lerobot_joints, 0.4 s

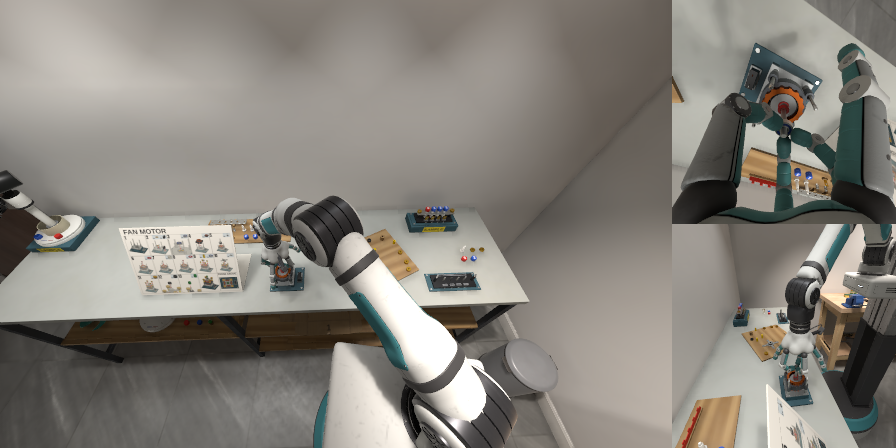R joints -48 58 77 0 44 -23, 481 476 977, 1 1 -100, 31 95 1, 16, tips 0 -15 132, 90 -29 145, 9 13 132, -10 14 132, -90 -29 145. Torso joints 866. Base. Camera 16 196 1809, 64 8 -76, 12 -99 0
{"j1.pos": -48.5, "j2.pos": 58.1, "j3.pos": 77.0, "j4.pos": 0.0, "j5.pos": 44.5, "j6.pos": -23.5, "grip.pos": 10, "thumb_x.pos": 0.0, "thumb_y.pos": -15.4, "thumb_z.pos": 132.1, "index_x.pos": 90.4, "index_y.pos": -29.0, "index_z.pos": 145.0, "middle_x.pos": 9.2, "middle_y.pos": 13.5, "middle_z.pos": 132.1, "ring_x.pos": -10.0, "ring_y.pos": 13.5, "ring_z.pos": 132.0, "little_x.pos": -90.1, "little_y.pos": -29.3, "little_z.pos": 145.1, "t1.pos": 866.4, "forward.pos": 0.0, "left.pos": 0.0, "turn_left.pos": 0.0}

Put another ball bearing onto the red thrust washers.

{"j1.pos": -48.5, "j2.pos": 62.0, "j3.pos": 75.3, "j4.pos": 0.0, "j5.pos": 42.8, "j6.pos": -23.5, "grip.pos": 1, "thumb_x.pos": 0.0, "thumb_y.pos": 7.8, "thumb_z.pos": 110.4, "index_x.pos": 91.0, "index_y.pos": -29.6, "index_z.pos": 144.3, "middle_x.pos": -3.8, "middle_y.pos": -5.6, "middle_z.pos": 113.8, "ring_x.pos": 4.1, "ring_y.pos": -5.4, "ring_z.pos": 113.2, "little_x.pos": -88.7, "little_y.pos": -29.2, "little_z.pos": 144.8, "t1.pos": 865.1, "forward.pos": 0.2, "left.pos": 0.2, "turn_left.pos": 0.0}
